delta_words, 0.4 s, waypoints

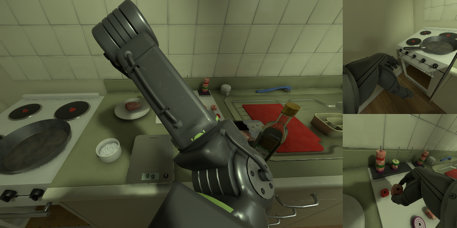R -38 404 641, -28 91 29, 72 0 70, 15, tips 13 19 104, 12 57 105, 5 36 56, -8 34 50, -18 33 46. L -500 287 -119, 17 88 44, 93 0 -37, 72, tips 13 3 104, 18 -82 105, 4 -82 105, -11 -82 102, -23 -83 89. Base. Head -58 40. Camera 497, 0 64 77, 100 0 0

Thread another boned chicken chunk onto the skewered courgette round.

R right 35 up 64 away 80 tipaway 0 close 14t501512497i502488497m500501498r500501497l500501498 L right 0i500500500m500499500l500500500 B500500501 E500500
